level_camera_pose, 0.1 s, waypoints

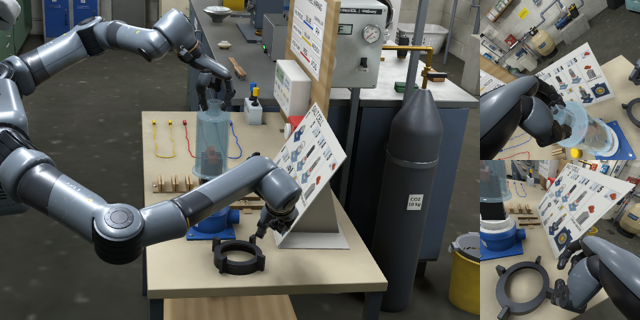R 108 783 1398, -31 93 20, 55 0 83, 7, tips 17 30 107, 25 62 109, 6 44 75, -13 40 67. L -32 542 1603, 0 100 2, -93 1 -37, 30, tips 17 -24 123, 26 -70 124, 6 -71 124, -13 -42 56. Camera 1744, 2 39 92, 100 -6 0
R527696600469593520555500583007t500500500i500500500m500500500r500500500 L492636651500600502407501463030t500500500i500500500m500500500r500500500

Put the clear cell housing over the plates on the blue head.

R527696599469593520556501583008t500499500i499501501r500500499 L492648650499600501407500464016t504465486i498520494m500520492
